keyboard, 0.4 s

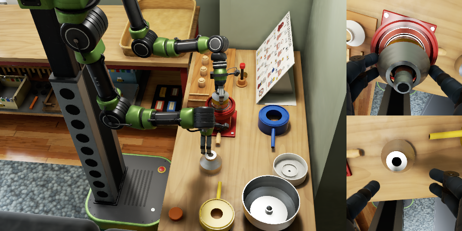R 30 1277 1073, 0 100 0, -16 0 -99, 71, tips 0 -45 145, 12 44 146, -12 44 146. L 102 1257 1334, 0 100 1, 2 1 -100, 70, tips 0 43 145, 12 -44 147, -12 -43 147. Base. Camera 2190, -6 72 70, 100 9 0

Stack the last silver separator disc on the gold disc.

L> f10 s1 x15
